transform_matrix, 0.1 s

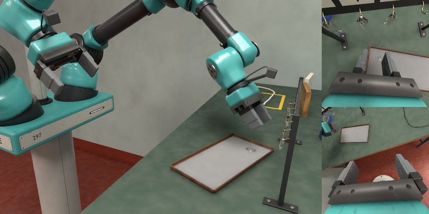R 439 -234 234, 71 8 -69, -7 -98 -19, 94. L 800 77 87, 66 -15 -74, -28 -96 -5, 38. Camera 902 -656 377, -47 82 -34, 87 49 0
right matrix: 0.697 -0.066 0.714 0.439 -0.179 -0.980 0.084 -0.234 0.695 -0.187 -0.695 0.234; gripper: 0.094
left matrix: 0.701 -0.282 0.655 0.800 -0.242 -0.958 -0.154 0.077 0.671 -0.051 -0.739 0.087; gripper: 0.038

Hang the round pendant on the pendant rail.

left matrix: 0.800 -0.062 0.596 0.799 -0.052 -0.998 -0.033 0.067 0.597 -0.005 -0.802 0.071
